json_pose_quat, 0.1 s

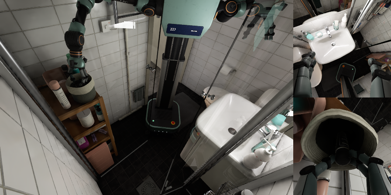R 512 -601 1097, 37 -6 -93, 13 99 -1, 31, tips 0 -24 145, 12 24 146, -12 23 146. L 337 327 1368, 41 6 -91, 28 -96 7, 126, tips 0 75 145, 12 -74 147, -12 -74 147. Camera 1088 -170 1637, -69 -3 -73, -10 99 5
{"right": {"position": [0.512, -0.601, 1.097], "rotation": [0.189, 0.065, 0.980, -0.017], "gripper": 0.031, "thumb": [0.000, -0.024, 0.145], "index": [0.012, 0.024, 0.146], "middle": [-0.012, 0.023, 0.146]}, "left": {"position": [0.337, 0.327, 1.368], "rotation": [0.003, 0.966, 0.148, 0.213], "gripper": 0.126, "thumb": [0.000, 0.075, 0.145], "index": [0.012, -0.074, 0.147], "middle": [-0.012, -0.074, 0.147]}}

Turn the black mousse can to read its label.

{"right": {"position": [0.510, -0.605, 1.101], "rotation": [0.190, 0.138, 0.972, -0.029], "gripper": 0.016, "thumb": [0.000, -0.002, 0.137], "index": [0.012, 0.006, 0.140], "middle": [-0.012, 0.006, 0.141]}, "left": {"position": [0.336, 0.328, 1.368], "rotation": [0.003, 0.966, 0.148, 0.214]}}
